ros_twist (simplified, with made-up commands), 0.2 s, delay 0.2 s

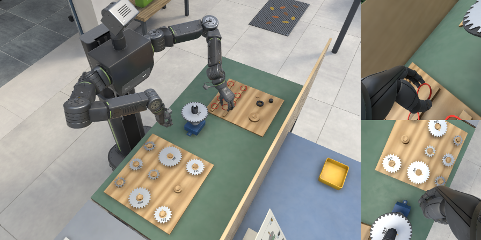R 425 -43 198, 14 81 -58, -10 -57 -82, 0, tips 20 61 89, 18 69 105, 2 66 107, -8 27 57, -17 28 51. L 506 273 65, 2 0 -100, -100 9 -2, 37, tips 13 -15 104, 20 -64 106, 5 -65 106, -8 -35 52, -18 -34 47. Base. Camera 1067 -626 1259, -45 44 -78, 74 67 -4

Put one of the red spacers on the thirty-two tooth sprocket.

right_twist: {linear: {x: 0.000, y: 0.000, z: 0.000}, angular: {x: 0.00, y: 0.00, z: 0.00}}
right_gripper: {position: 0.000}
right_thumb: {thumb_x: 0.000, thumb_y: 0.000, thumb_z: 0.000}
right_index: {index_x: 0.000, index_y: 0.000, index_z: 0.000}
right_middle: {middle_x: 0.000, middle_y: 0.000, middle_z: 0.000}
right_ring: {ring_x: 0.000, ring_y: 0.000, ring_z: 0.000}
right_little: {little_x: 0.000, little_y: 0.000, little_z: 0.000}
left_twist: {linear: {x: -0.038, y: -0.106, z: 0.135}, angular: {x: 0.00, y: 0.03, z: -0.72}}
left_gripper: {position: 0.022}
left_thumb: {thumb_x: 0.000, thumb_y: 0.000, thumb_z: 0.000}
left_index: {index_x: 0.000, index_y: 0.000, index_z: 0.000}
left_middle: {middle_x: 0.000, middle_y: 0.000, middle_z: 0.000}
left_ring: {ring_x: 0.000, ring_y: 0.000, ring_z: 0.000}
left_little: {little_x: 0.000, little_y: 0.000, little_z: 0.000}
cmd_vel: {linear: {x: 0.000, y: 0.000}, angular: {z: 0.00}}
